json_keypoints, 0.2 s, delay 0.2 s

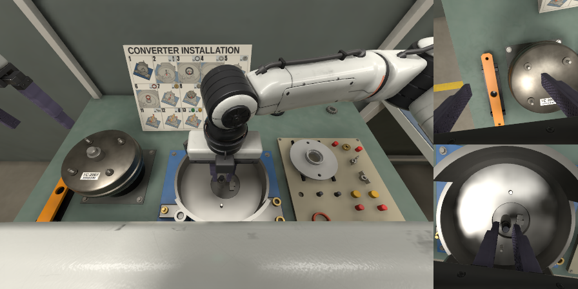R 297 -14 118, 0 0 -100, -1 -100 0, 24. L 399 435 213, 0 0 -100, -1 -100 0, 128. Base. Head 0 57. Camera 140 0 515, 54 0 -84, 0 -100 0
{"right": {"points": [297.5, -14.1, 238.0, 297.5, 8.3, 118.1, 297.2, -35.8, 118.0]}, "left": {"points": [399.0, 435.6, 333.3, 398.3, 361.3, 213.6, 399.6, 509.3, 213.1]}, "base": [0.0, 0.0, 0.000], "head": [-0.002, 1.000]}

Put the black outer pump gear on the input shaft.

{"right": {"points": [326.2, -35.6, 313.2, 328.3, 7.0, 193.5, 327.8, -77.0, 193.0]}, "left": {"points": [398.9, 435.7, 333.4, 398.2, 361.3, 213.6, 399.6, 509.3, 213.1]}, "head": [0.000, 0.999]}
